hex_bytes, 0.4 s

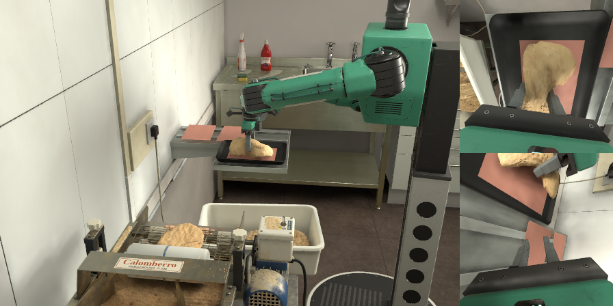R 112 701 2047, -65 69 -32, -62 -72 -30, 30. L 78 748 1844, -1 100 0, 35 0 94, 43. Base. Camera 1680, 0 39 92, 100 1 0

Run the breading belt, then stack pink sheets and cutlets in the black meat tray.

7077AF7CC81B577A57BA97F68448D5800800800A08800800800
